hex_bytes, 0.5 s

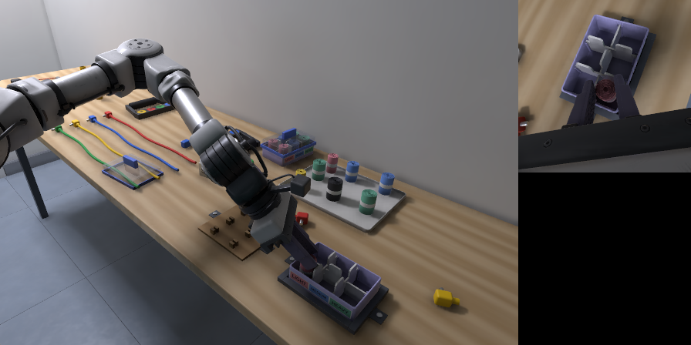R 92 435 455, 63 76 -13, -20 -1 -98, 26. Base. Camera 499, 1 51 86, 100 -1 0

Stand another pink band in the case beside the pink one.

8017F9802802814800A1A800800800
